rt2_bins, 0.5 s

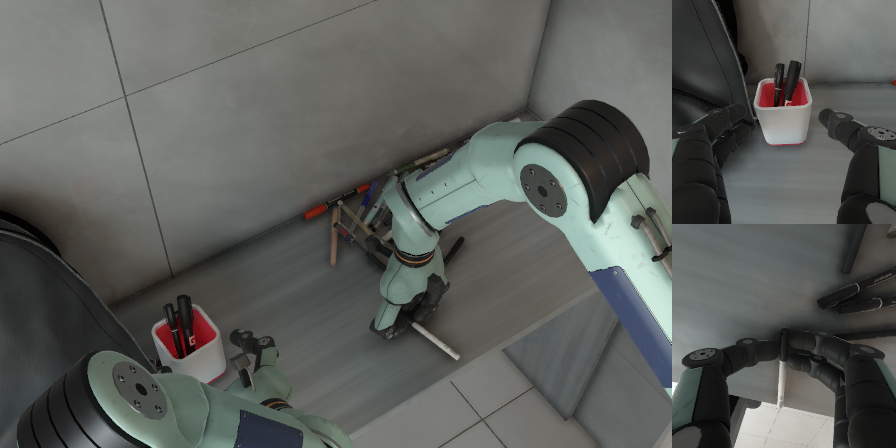R 608 -182 7, -1 0 -100, 24 -97 0, 8, tips 0 -16 157, 15 15 159, -15 15 160. L 667 140 89, 91 9 -41, 10 -99 0, 95, tips 0 58 177, 15 -59 178, -15 -59 178. Camera 61 307 1105, 54 -35 -76, -54 -84 0

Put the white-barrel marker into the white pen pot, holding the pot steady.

0 128 128 153 128 128 128 255 128 128 128 128 128 128 128 128 128 149 129 116 128 128 128 94 128 127 127 128 130 128 128 130 128
